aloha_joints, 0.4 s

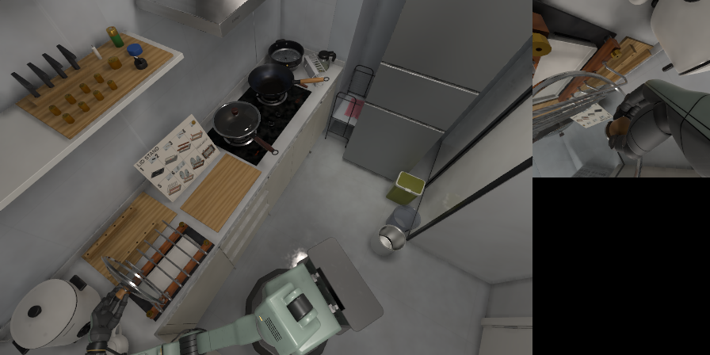R joints 13 54 63 -89 -103 -54, 591 -370 1018, -82 -54 18, 42 -79 -44, 27, tips 21 32 149, 31 76 149, 9 79 150, -14 52 68. Torso joints 416. Base. Camera 93 -2 2106, -21 -45 -87, -88 47 -3
[0.230, 0.947, 1.105, -1.551, -1.790, -0.947, 0.23, 0.021, 0.032, 0.149, 0.031, 0.076, 0.149, 0.009, 0.079, 0.150, -0.014, 0.052, 0.068, 0.416, 0.000, 0.000, 0.000]

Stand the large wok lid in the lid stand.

[0.233, 0.916, 1.097, -1.547, -1.785, -0.911, 0.10, 0.021, 0.065, 0.136, 0.028, 0.060, 0.144, 0.008, 0.060, 0.141, -0.014, 0.052, 0.068, 0.416, 0.000, 0.000, 0.000]
